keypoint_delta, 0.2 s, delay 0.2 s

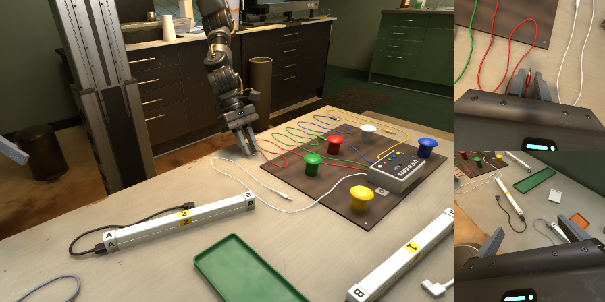R -390 220 367, 82 52 -24, -7 -33 -94, 110. L 50 391 681, 34 85 -41, -78 0 -63, 22. Base. Camera 407, -2 50 87, 100 4 0

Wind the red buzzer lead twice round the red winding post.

R500500500 L501500500517500514483501487 B500500500
